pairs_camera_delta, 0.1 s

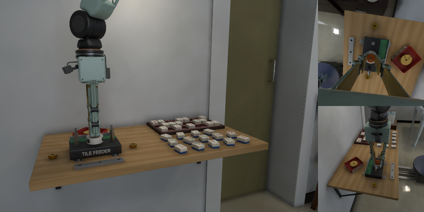R -225 77 809, 0 98 18, -36 -17 92, 33. Camera 312, 0 -98 -18

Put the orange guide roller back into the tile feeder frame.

position x=+0 y=+0 z=+0 grip=+13
